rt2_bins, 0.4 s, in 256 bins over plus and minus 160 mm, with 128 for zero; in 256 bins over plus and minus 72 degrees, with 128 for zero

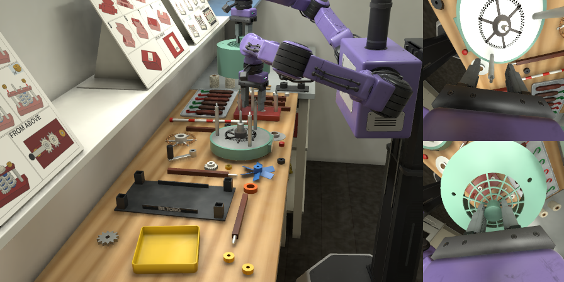R 470 -357 319, 0 0 -100, 79 -62 0, 35. L 437 -66 148, 0 -1 -100, 84 -54 0, 55. Base. Camera 471 1472 704, 7 -91 -41, -100 -6 -3

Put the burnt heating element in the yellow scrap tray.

0 128 128 128 128 128 128 187 155 164 162 128 128 120 98 128 128 128
